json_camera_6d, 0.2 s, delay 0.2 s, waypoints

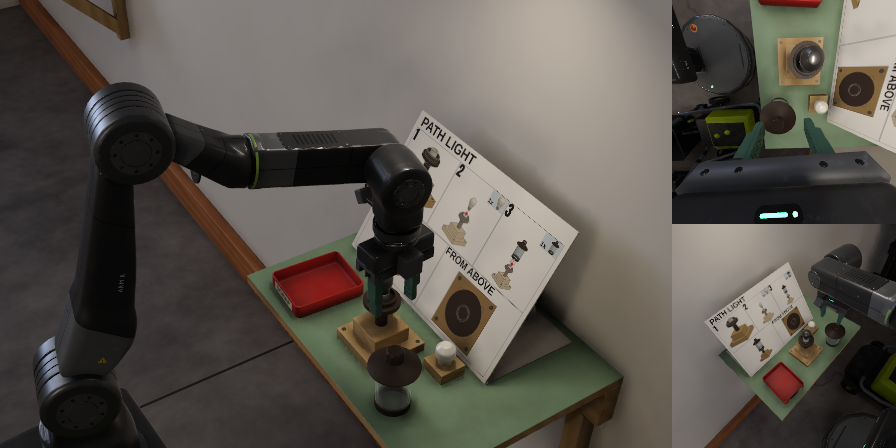R 87 115 1422, 0 79 62, 82 -36 45, 56. Camera 1167, 0 -78 -62
{"arm": {"position": [0.087, 0.115, 1.422], "rotation": [-0.579, -0.504, 0.641, 0.816, -0.360, 0.453], "gripper": 0.056}}

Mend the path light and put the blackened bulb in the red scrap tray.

{"arm": {"position": [0.077, 0.071, 1.477], "rotation": [0.246, -0.601, 0.760, 0.969, 0.154, -0.191], "gripper": 0.056}}
